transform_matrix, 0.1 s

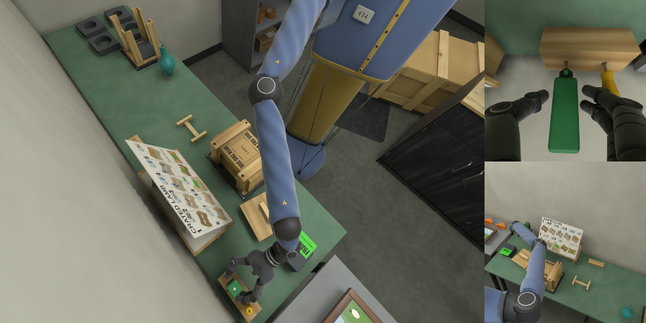R 1166 -24 156, 70 -33 -63, 42 91 0, 58, tips 0 -41 177, 15 40 178, -15 39 178. Base. Camera 1121 -84 1059, -40 -15 -90, -47 88 6
matrix: -0.570 0.423 0.704 1.166 0.265 0.906 -0.330 -0.024 -0.778 -0.001 -0.628 0.156; gripper: 0.058; thumb: 0.000 -0.041 0.177; index: 0.015 0.040 0.178; middle: -0.015 0.039 0.178
base: 0.000 0.000 0.000

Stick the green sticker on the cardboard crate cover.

matrix: -0.570 0.423 0.705 1.145 0.265 0.906 -0.329 -0.016 -0.778 -0.001 -0.628 0.173; gripper: 0.048; thumb: 0.000 -0.036 0.177; index: 0.015 0.035 0.178; middle: -0.015 0.034 0.178
